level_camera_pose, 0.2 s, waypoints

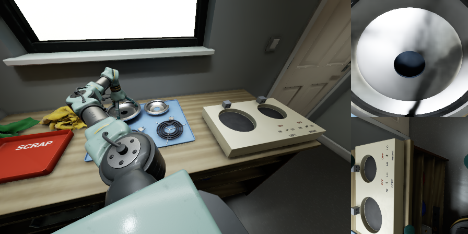R 686 222 151, 29 75 59, -30 66 -69, 142, tips 0 -82 147, 71 41 147, -71 41 147. L -361 484 650, 0 100 0, -88 0 47, 142, tips 0 91 142, 79 -45 142, -78 -45 142. Base. Head 64 40. Camera 1527, 0 65 76, 100 0 0
R671555288529575559470566431142t500500500i500500500m500500500 L410621412500600500412500547142t500500500i500500500m500500500 B500500500 E500500

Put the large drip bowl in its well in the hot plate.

R671555287 L411609410t500514491i518489485m483490487
